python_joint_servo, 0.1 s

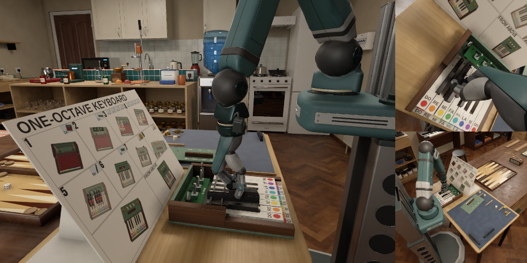R joints -55 37 120 28 52, 245 329 60, -64 -10 -76, 76 0 -65, 0, tips 45 60 109, 20 46 120, 6 40 64. Torso joints 635. Base. Camera 163 828 341, 37 -89 -28, -93 -38 -1
arm.servo_j([-0.963, 0.653, 2.091, 0.496, 0.902])
arm.gripper.move(0.000)
arm.move_thumb(0.045, 0.060, 0.109)
arm.move_index(0.020, 0.046, 0.120)
arm.move_middle(0.006, 0.040, 0.064)
torso.move(0.635)
base.move(0.000, 0.000, 0.000)

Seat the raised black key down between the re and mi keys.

arm.servo_j([-0.964, 0.665, 2.090, 0.483, 0.904])
arm.move_thumb(0.042, 0.060, 0.110)
arm.move_index(0.020, 0.045, 0.120)
